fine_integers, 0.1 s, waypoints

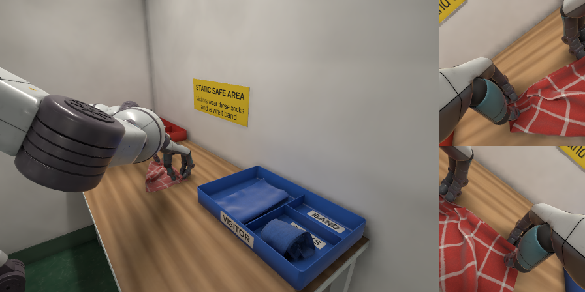R 672 -101 21, 0 0 -100, 100 7 0, 18, tips 21 37 153, 30 77 154, 6 75 154. L 685 91 21, 0 0 -100, -100 8 0, 15, tips 21 -38 154, 30 -73 155, 6 -74 155. Base. Camera 294 -886 477, 56 75 -36, 80 -59 1
67197,-10054,2051,-21433,-22930,-27,1845,2128,3685,15317,2971,7670,15449,571,7470,15444,68528,9089,2109,21313,-23050,-22,1493,2086,-3817,15397,2974,-7264,15503,553,-7437,15453,0,0,0

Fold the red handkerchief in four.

66609,-9989,1650,-21437,-22911,50,735,2137,4247,15310,2971,7012,15450,571,6811,15447,68065,9266,1901,21313,-23052,-83,0,2111,-4773,15315,2976,-6400,15415,553,-6782,15456,19,9,2
